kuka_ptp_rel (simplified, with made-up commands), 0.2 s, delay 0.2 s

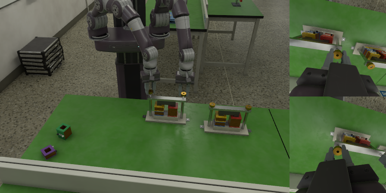R joints -39 43 34 62 0 42 -155, 433 109 184, -1 0 -100, -23 97 0, 27. L joints 14 32 37 80 0 30 155, 464 287 184, 0 0 -100, 20 98 0, 27. Torso joints 865. Base. Camera 1566 52 948, -82 2 -58, 4 100 -2

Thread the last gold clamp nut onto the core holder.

R: PTP_REL {A1 0.00, A2 0.52, A3 0.05, A4 -0.28, A5 0.01, A6 -0.30, A7 -0.01}
R: GRIP(17.3)
L: PTP_REL {A1 -0.04, A2 0.53, A3 0.10, A4 -0.31, A5 -0.02, A6 -0.33, A7 0.05}
L: GRIP(18.8)
